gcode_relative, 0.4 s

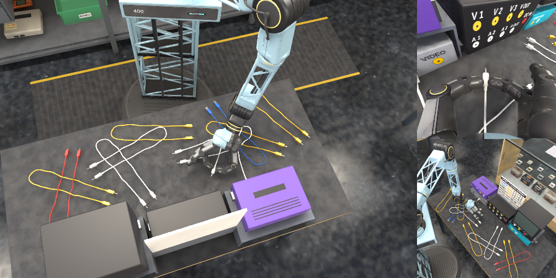R 634 234 50, 69 -36 -63, -35 -92 15, 6, tips 0 -17 157, 30 99 175, 0 12 160, -30 94 176. Base. Camera 1095 138 1374, -41 5 -91, 0 100 6

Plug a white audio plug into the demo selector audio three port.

G91 G1 X23.2 Y-47.9 Z7.5 A-0.2 B0.1 C9.0 S0.0
M100 (index) 0.0 -1.0 0.2
M100 (ring) 0.0 1.0 0.3
